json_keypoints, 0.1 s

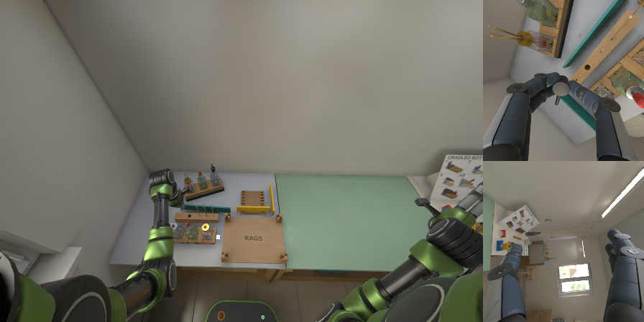R 393 -624 590, 61 -79 4, -2 3 100, 126, tips 0 -75 146, 12 74 147, -12 74 147. L 574 321 225, 43 11 -90, -78 -46 -43, 12, tips 0 14 145, 12 -14 146, -12 -15 147. Base. Camera 112 2 1051, 66 2 -75, 3 -100 0
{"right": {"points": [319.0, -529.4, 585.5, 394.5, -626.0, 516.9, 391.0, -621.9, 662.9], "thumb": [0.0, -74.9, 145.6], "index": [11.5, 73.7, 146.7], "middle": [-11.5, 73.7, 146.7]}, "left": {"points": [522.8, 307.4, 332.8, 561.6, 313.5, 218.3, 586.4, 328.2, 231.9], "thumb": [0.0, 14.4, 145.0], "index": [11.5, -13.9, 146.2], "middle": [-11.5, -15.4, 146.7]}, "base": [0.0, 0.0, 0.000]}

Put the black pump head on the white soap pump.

{"right": {"points": [319.1, -529.5, 585.4, 394.5, -626.2, 516.9, 391.1, -622.0, 662.9], "index": [11.5, 73.6, 146.8], "middle": [-11.5, 73.6, 146.8]}, "left": {"points": [514.4, 317.3, 336.6, 548.0, 323.1, 221.1, 559.3, 339.1, 227.0], "thumb": [0.0, 2.7, 140.7], "index": [11.5, -4.9, 143.1], "middle": [-11.5, -4.6, 142.8]}, "base": [0.2, 0.1, 0.000]}
